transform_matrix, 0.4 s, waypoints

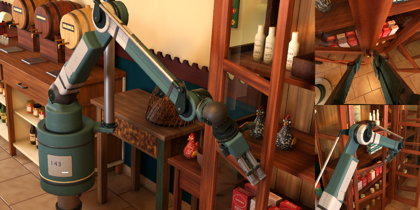R 656 870 1109, -24 52 -82, 90 43 1, 41. Camera 2222 628 1935, -93 -7 -35, -8 100 3
matrix: -0.353 0.905 -0.237 0.656 0.741 0.426 0.519 0.870 0.570 0.007 -0.821 1.109; gripper: 0.041

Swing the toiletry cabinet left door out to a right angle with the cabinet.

matrix: -0.353 0.905 -0.237 0.656 0.741 0.425 0.520 0.870 0.571 0.008 -0.821 1.109; gripper: 0.001
